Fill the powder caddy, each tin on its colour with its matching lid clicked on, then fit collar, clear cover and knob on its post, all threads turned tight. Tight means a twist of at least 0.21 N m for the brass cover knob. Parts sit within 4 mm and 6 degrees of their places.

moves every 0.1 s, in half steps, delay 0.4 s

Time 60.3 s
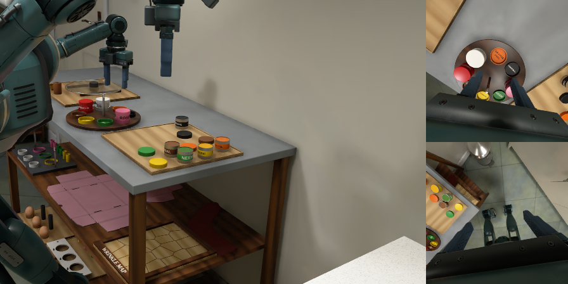C521 R478557494500600499508499400110e445514427 L425612666499600501590501457060e365583632

L589516435499516497500
L588516436498518499500
L591518435498518499500
L591518435498516499500
L591516435499516497500
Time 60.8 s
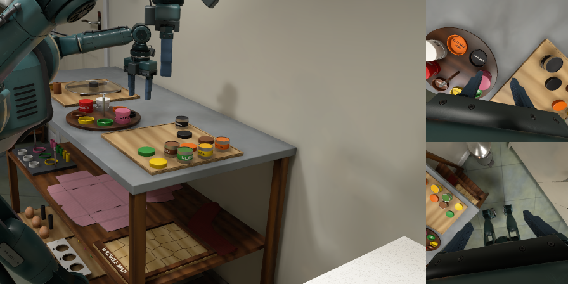C521 R478557494500600499508499400110e445514427 L449616650499600501583501444060e378571635

L590516437499516497500
L590516437501518498500e603444459
L592516438501518498500e607448448
L592514438501516498500e604460441
L587514440498516499500e595484441
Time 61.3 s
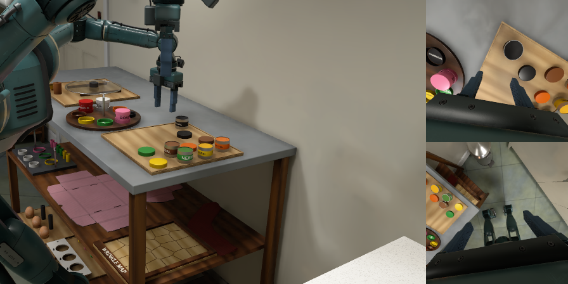C521 R478557494500600499508499400110e445514427 L470620634499600500574501433060e396555633

L578512445498514499500e580500446
L563510456501512498500
L543508468501508498500
L525504482501506498500
L511502494
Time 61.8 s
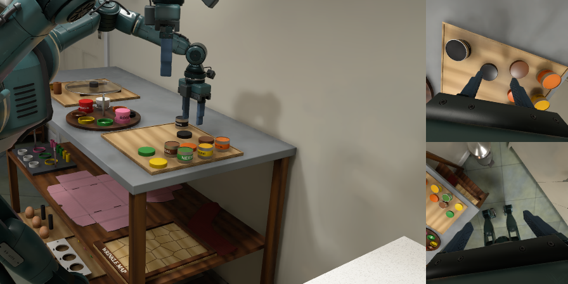C521 R478557494500600499508499400110e446514427 L493624618499600500563501423060e423544620

hold
hold
hold
hold
hold
